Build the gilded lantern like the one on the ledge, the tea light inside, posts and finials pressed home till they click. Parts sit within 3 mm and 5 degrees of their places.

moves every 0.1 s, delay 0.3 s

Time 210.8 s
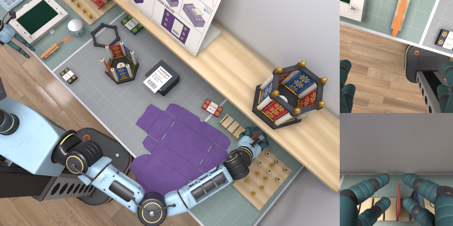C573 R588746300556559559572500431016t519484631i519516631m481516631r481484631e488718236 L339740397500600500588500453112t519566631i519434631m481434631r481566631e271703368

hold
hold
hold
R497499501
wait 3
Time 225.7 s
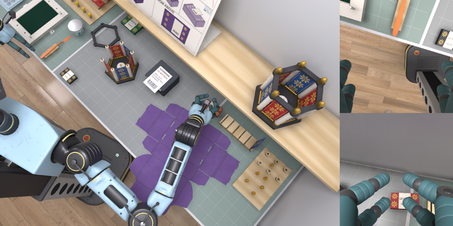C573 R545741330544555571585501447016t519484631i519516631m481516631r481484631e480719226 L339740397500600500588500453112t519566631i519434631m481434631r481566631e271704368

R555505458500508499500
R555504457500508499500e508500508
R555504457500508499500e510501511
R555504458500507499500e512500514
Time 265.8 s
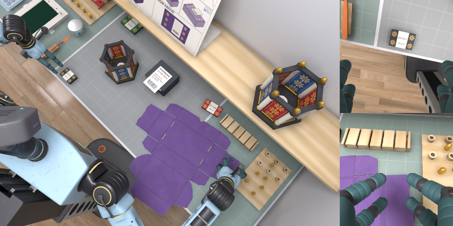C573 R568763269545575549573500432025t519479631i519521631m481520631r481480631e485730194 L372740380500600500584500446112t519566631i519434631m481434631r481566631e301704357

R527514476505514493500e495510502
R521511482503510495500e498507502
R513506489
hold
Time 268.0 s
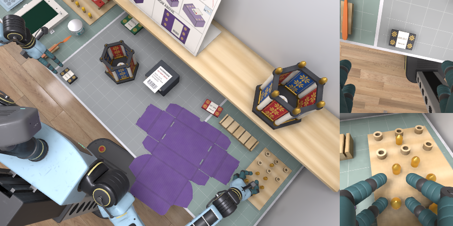C573 R586779259564565541554500416019t519483631i519518631m481518631r481482631e486737197 L372740380500600500584500446112t519566631i519434631m481434631r481566631e301703357

R499499500t500505500i500496500m500496500r500504500
Rt500504500i500496500m500498500r500502500
Rt500504500i500496500m500501500r500499500
Rt500505500i500496500
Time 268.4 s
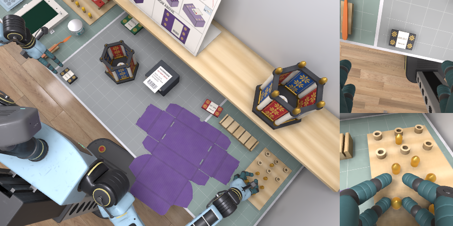C573 R586779259564565541554500416011t519488631i519515631m481515631r481485631e486737197 L372740380500600500584500446112t519566631i519434631m481434631r481566631e301703357

Ri500496500
Rt500504500i500496500
Ri500496500
Rt500501500i500499500m500499500r500501500
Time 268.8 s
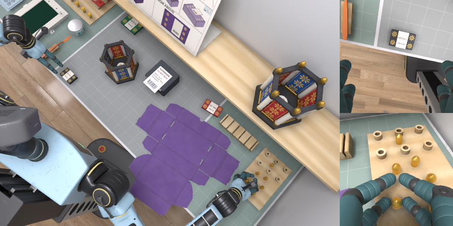C573 R586779259564565541554500416000t519494631i519510631m481516631r481484631e486737197 L372740380500600500584500446112t519566631i519434631m481434631r481566631e301703357

Rt500504498i500494497m500493498r500507498
R499496499i500495497
R499492499i500495498m500494498r500506498
R499483500t500503499
R499477500
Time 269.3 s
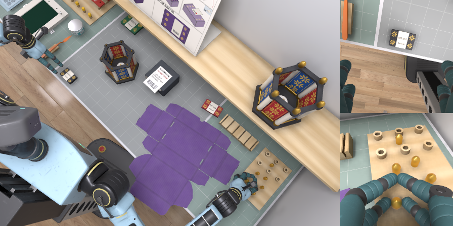C573 R586779259564565541554500416000t519495631i519508631m481514631r481486631e486737197 L372740380500600500584500446112t519566631i519434631m481434631r481566631e301703357

R499480500
hold
hold
hold
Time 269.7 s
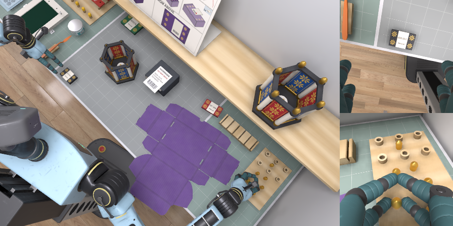C573 R586774259564565541554500416000t519495631i519508631m481514631r481486631e486735196 L372740380500600500584500446112t519566631i519434631m481434631r481566631e301703357

hold
R492496508i500496498e497505501
R484492518501499500500e496505501
R473487532501496500500t500502498e496504500
R466484542501492500500e498502500
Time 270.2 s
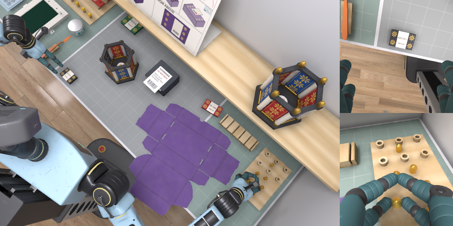C573 R586772259564565541554500416000t519495631i519508631m481514631r481486631e486735196 L372740380500600500584500446112t519566631i519434631m481434631r481566631e301703357

R460484549500490500500t500502499e502500501
R457484552500489500500e504499502
R455485554500488500500e508498504
R455485554500488500500e512497505
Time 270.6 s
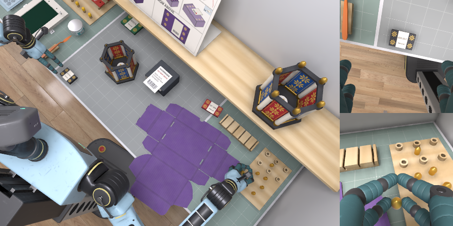C573 R578768270562564545558500419000t519495630i519508631m481514631r481486631e485736196 L372740380500600500584500446112t519566631i519434631m481434631r481566631e301704357

R455486554500488500500e517494507
R455487554501488500500e524483508
R455487554501488500500t500502499e531469508
R455488553501487500500e537458513
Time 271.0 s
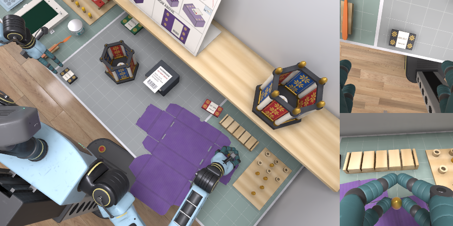C573 R561763290556564552569499427000t519495631i519508631m481514631r481486631e488735198 L372741380500600500584500446112t519566631i519434631m481434631r481566631e301704357

R454488553500487500500e540455518
R453488554500487501500e541458526
R453488554500487501500e540462533
R452488553501488501500
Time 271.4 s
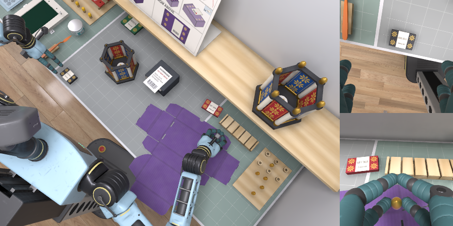C573 R547759307549564559578499437000t519495631i519508631m481514631r481486631e499724201 L372740380500600500584500446112t519566631i519434631m481434631r481566631e301704357

R451488552501488501500
R450487551501488500500
R450487549500488500500
R449487547500488500500i500497498
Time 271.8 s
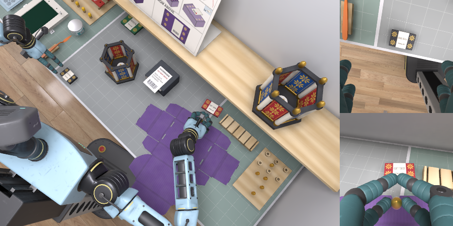C573 R534756323541564565585500447000t519495631i519508631m481514631r481486631e509714209 L372740380500600500584500446112t519566631i519434631m481434631r481566631e301704357

R448486545500488500500
R446486544500488500500
R445486543501488500500i500497499e509476559
R445486543501488500500e504477561
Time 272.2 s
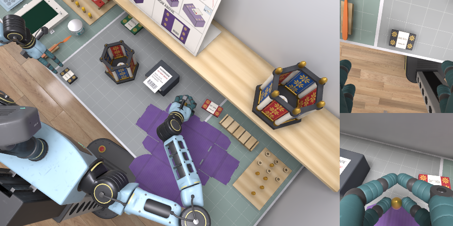C573 R515751342531564570592499460000t519495631i519508630m481514631r481486631e521704231 L372740380500600500584500446112t519566631i519434631m481434631r481566631e301704357

R445486542501488500500e499477560
R445486542500488501500
R445486542500488501500
R445486542500488500500
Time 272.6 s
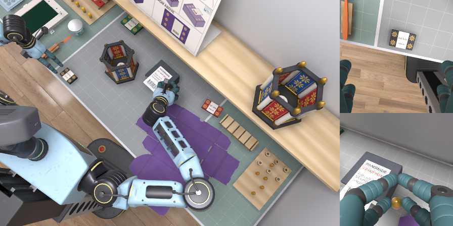C573 R497747356522564574596499472000t519495630i519508630m481514631r481486631e523696251 L372740380500600500584500446112t519566631i519434631m481434631r481566631e301704357

R445486542501488500500e482485556
R444486541501488500500e478487554
R444485541501488500500e475488551
R445486541501488500500e472491549
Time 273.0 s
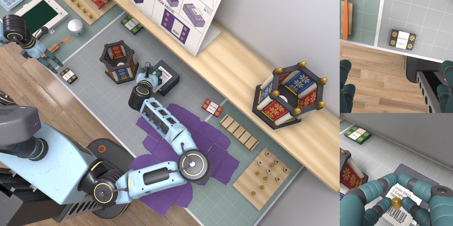C573 R479742371512565575599499485000t519495630i519508630m481514631r481486631e519691270 L372740380500600500584500446112t519566631i519434631m481434631r481566631e301704357

R445486542501487500500e470494546
R446488542501487501500e467496544
R445489542501487501500
R446492541501487501500
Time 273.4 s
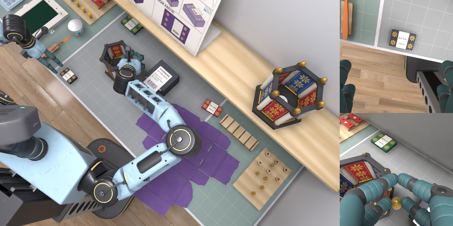C573 R462739383503565576600499497000t519495630i519508630m481514631r481486631e512688283 L372740380500600500584500446112t519566631i519434631m481434631r481566631e301704357

R448498540501487500500
R452505537501487500500
R465512528501490500500
R478516517
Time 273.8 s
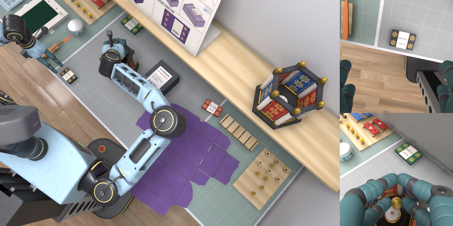C573 R444736397492565576599500511000t519495630i519508630m481514631r481486631e501687298 L372741380500600500584500446112t519566631i519434631m481434631r481566631e301704357

R491513507i500496498
R498507502
hold
R501500499501500500500i500496499
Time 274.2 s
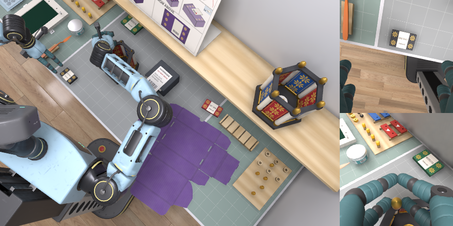C573 R432740406484565574598500521000t519495630i519508630m481514631r481486631e491691307 L371741380500600500584500446112t519566631i519434631m481434631r481566631e301703357

R501499499
hold
hold
hold
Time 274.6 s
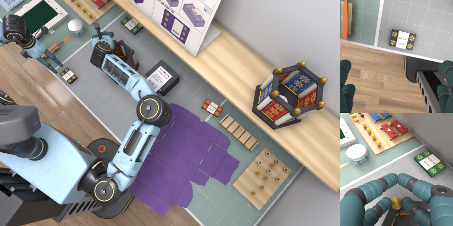C573 R431741407484564575598500522000t519495630i519508630m481514631r481486631e490692308 L372741380500600500584500446112t519566631i519434631m481434631r481566631e301704357

hold
R502499498
hold
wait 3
R498502498
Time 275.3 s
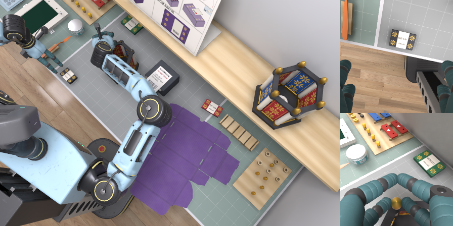C573 R432741407484564575598500522000t519495631i519508631m481514631r481486631e490692308 L372741380500600500584500446112t519566631i519434631m481434631r481566631e301704357

R496505498
R497507498
R498507499
R500507499
R500507498
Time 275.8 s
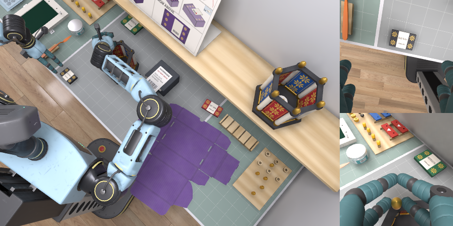C573 R431742406484564575598500522000t519495631i519508631m481514631r481486631e490692308 L372741380500600500584500446112t519566631i519434631m481434631r481566631e301704357

R501506498i500497498
R500505498
hold
Ri500497499
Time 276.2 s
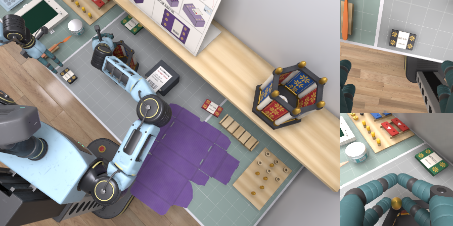C573 R431745406484564575598499522000t519495631i519508630m481514631r481486631e490694309 L372741380500600500584500446112t519566631i519434631m481434631r481566631e301704357

hold
hold
hold
hold
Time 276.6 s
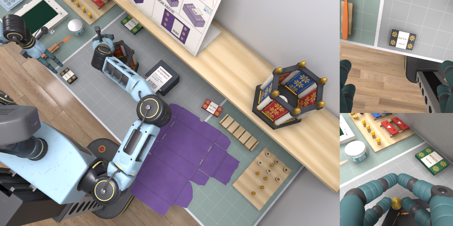C573 R431746406484564575598499522000t519495630i519508630m481514631r481486631e490694309 L372741380500600500584500446112t519566631i519434631m481434631r481566631e301704357

R500500499
hold
hold
Ri500496499
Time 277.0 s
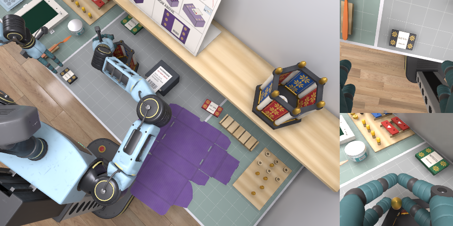C573 R431746406484564575598500522000t519495630i519508630m481514631r481486631e490694309 L372741380500600500584500446112t519566631i519434631m481434631r481566631e301704357

Rt500500499i500498499m500496499r500504499
Rt500494500i500503500m500500499r500500499
R500498499t500488500i500509500m500503500r500496500
R501495498t500487501i500511501m500504500r500495500
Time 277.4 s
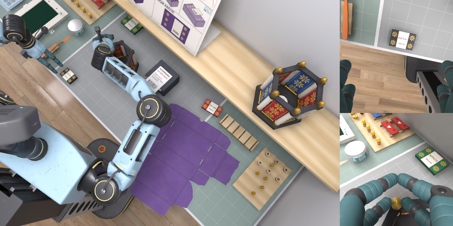C573 R431746406484564575598500522000t519495630i519508630m481514631r481486631e489694309 L372741380500600500584500446112t519566631i519434631m481434631r481566631e301704357

R501491498m500504501
R501487498m500503500
R501487498t500499500i500501500e498491499
R500490498
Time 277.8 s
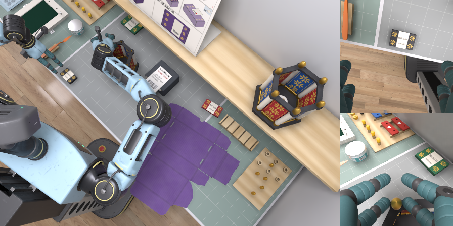C573 R431745406484564575598500522019t519482631i519517631m481517631r481482631e490694309 L372741380500600500584500446112t519566631i519434631m481434631r481566631e301704357

hold
hold
hold
hold
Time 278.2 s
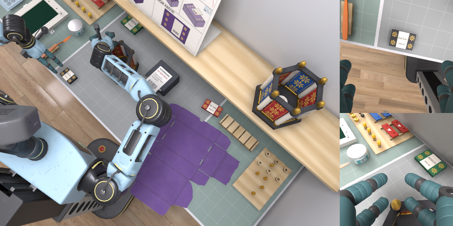C573 R431742406484564575598500522021t519481631i519519631m481519631r481481631e490692308 L372741380500600500584500446112t519566631i519434631m481434631r481566631e301703357

Rt500505500i500495500m500496500r500504500
R501500499
Rt500505500i500495500m500496500r500504500
Rt500505500i500495500m500496500r500504500
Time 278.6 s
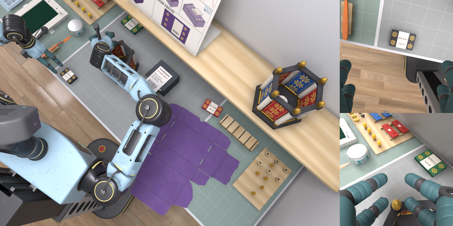C573 R431741406484564575598500522021t519481631i519518631m481519631r481481631e489691308 L372741380500600500584500446112t519566631i519434631m481434631r481566631e301703357

Rt500505500i500495500m500496500r500504500
Rt500505500i500495500m500496500r500504500
Rt500505500i500495500m500496500r500504500
Rt500505500i500495500m500496500r500504500
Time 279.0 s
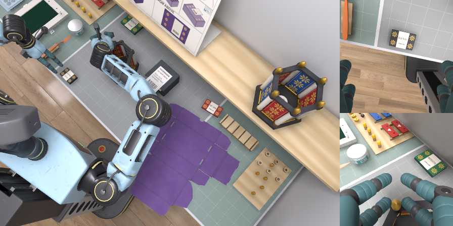C573 R431742406484564575598500522009t519488631i519513631m481514631r481486631e489691308 L372741380500600500584500446112t519566631i519434631m481434631r481566631e301703357

Rt500504500i500495500m500496500r500504500
Rt500503500m500496500r500504500
Rm500496500r500504500
Rt500502499i500497499m500499500r500501500
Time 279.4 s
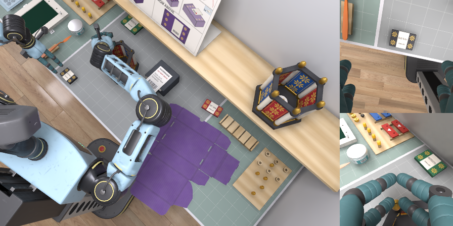C573 R431742406484564575598500522000t519493631i519508631m481510631r481490631e489692308 L372741380500600500584500446112t519566631i519434631m481434631r481566631e301703357

Rt500505498i500493497m500496498r500504498
R500501499
R500503499t500505498i500492497m500496498r500504498
R500506499
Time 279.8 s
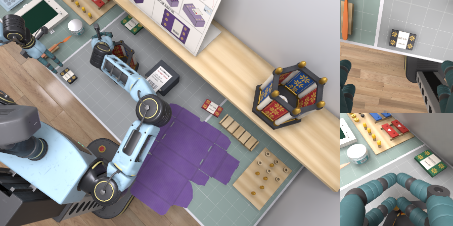C573 R431742406484564575598500522000t519494632i519507632m481507631r481493631e489691308 L372741380500600500584500446112t519566631i519434631m481434631r481566631e301703357

R500510499
R500513499r500503499
R501514500t500504498i500493497m500498499
R501513500
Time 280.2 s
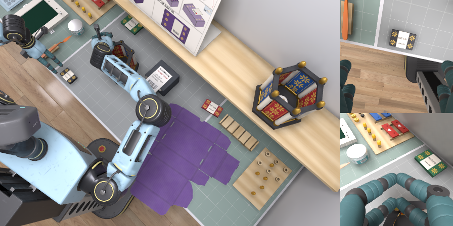C573 R431742406484564575598500522000t519495631i519507632m481506630r481494630e489692308 L371740380500600500584500446112t519566631i519434631m481434631r481566631e301703357

R501513500i500494497r500502499
hold
Rt500503498
hold
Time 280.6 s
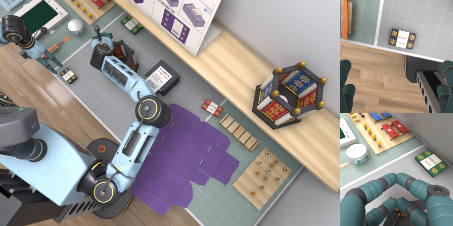C573 R431743406484563576598499522000t519494631i519507632m481507629r481494630e489693309 L371740379500600500584500446112t519566631i519434631m481434631r481566631e301703357

Rm500498500
R501511500i500495497
R501507499t500500499i500499498m500501500r500500501
R501503499t500494500i500505499m500505501r500495501
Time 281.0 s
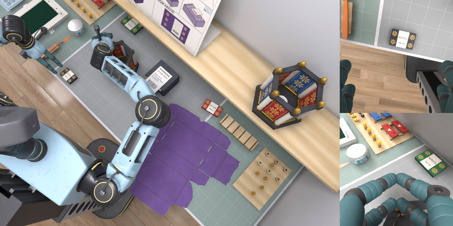C573 R431743406484563576598499522000t519494631i519506631m481506629r481493629e489693309 L371740380500600500584500446112t519566631i519434631m481434631r481566631e301703357

R501504499t500491500i500509500m500508502r500492502
R501506499m500508502r500492502
R501507499m500506502r500494502
R500505498i500502500r500497501
